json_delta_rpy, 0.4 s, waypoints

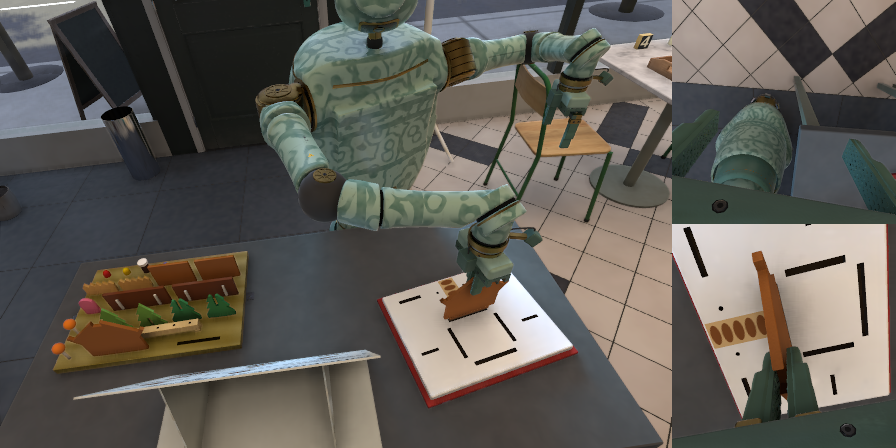R 543 -37 111, 0 0 -100, 99 -16 0, 7. L 298 433 200, 0 0 -100, 88 -48 0, 110. Base. Camera 869 -467 763, -67 28 -69, 45 89 -7

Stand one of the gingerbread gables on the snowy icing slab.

{"right": {"position": {"x": -0.3, "y": 0.3, "z": -15.5}, "grip": 0.06}, "left": {"position": {"x": -0.1, "y": 0.0, "z": 0.0}}, "base": {"forward": -0.1, "left": 0.0, "turn_left": 0.0}}
